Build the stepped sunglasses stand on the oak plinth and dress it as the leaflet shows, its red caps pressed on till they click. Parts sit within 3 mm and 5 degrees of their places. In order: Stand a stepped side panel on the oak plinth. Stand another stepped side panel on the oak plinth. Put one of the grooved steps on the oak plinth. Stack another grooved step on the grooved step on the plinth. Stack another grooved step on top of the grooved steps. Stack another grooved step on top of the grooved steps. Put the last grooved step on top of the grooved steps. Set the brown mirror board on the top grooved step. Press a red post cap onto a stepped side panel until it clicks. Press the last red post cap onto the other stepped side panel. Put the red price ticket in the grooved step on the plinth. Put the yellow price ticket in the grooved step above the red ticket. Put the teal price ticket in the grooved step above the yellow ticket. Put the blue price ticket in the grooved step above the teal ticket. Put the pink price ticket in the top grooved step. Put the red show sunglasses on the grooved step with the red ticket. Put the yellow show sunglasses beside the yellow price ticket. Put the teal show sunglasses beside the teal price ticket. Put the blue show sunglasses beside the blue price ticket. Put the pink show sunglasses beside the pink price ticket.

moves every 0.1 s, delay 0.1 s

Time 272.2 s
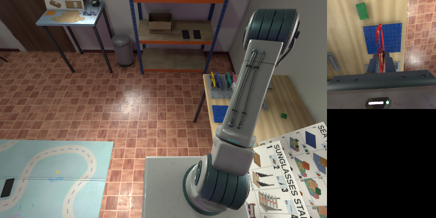C557 R601680382500600500400500502015e563553341 E500557

B458500500
B467500500
B478500500
B489500500
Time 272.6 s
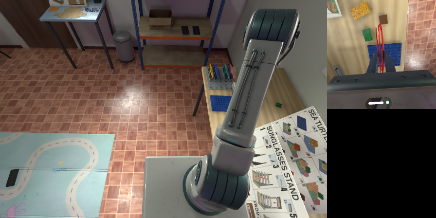C557 R601680382500600500400500502015e563553340 E500557

R500501501499500500500
hold
hold
hold
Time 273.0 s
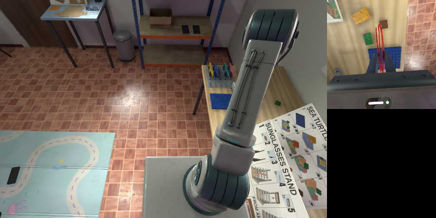C557 R601680382500600500400500502015e563553340 E500557

hold
hold
E497500
E484500
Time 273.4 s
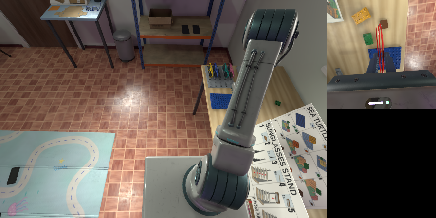C557 R601680382500600500400500502015e563553340 E500557

E461500
E432500
E402500
E376500
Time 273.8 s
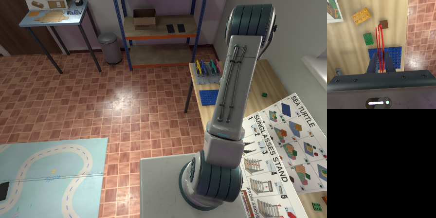C557 R573680398500600500401500484015e542553350 E489557

E355500
R499500500 E341500
E333500
E332500
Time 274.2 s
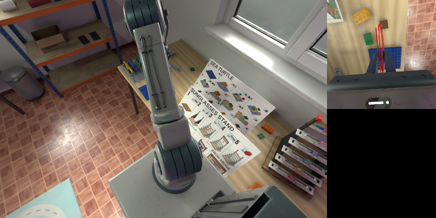C557 R464680409500600500429500430015e467554352 E454557

E339500
E352500
E372500
E398500
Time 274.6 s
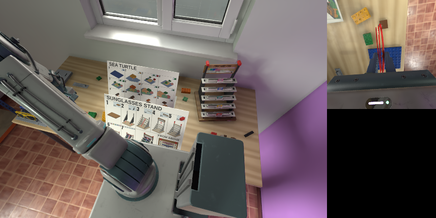C557 R361680345500600500490500401015e399554304 E414557

E428500
E459500
hold
hold
